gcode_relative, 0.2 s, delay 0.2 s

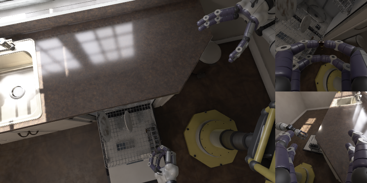R 597 -284 1133, 43 81 -40, 83 -53 -18, 202, tips 29 -117 235, 29 116 235, -29 116 235, -29 -116 235. L 551 342 641, 46 -55 -69, -33 -83 44, 15, tips 30 21 212, 29 -20 211, -29 -10 209, -29 9 209. Camera 756 275 1892, 10 -19 -98, -89 -45 0

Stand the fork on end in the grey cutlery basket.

T2 G91 G1 X-18.3 Y11.1 Z-37.4 A6.6 B-4.6 C-6.4 S0.2
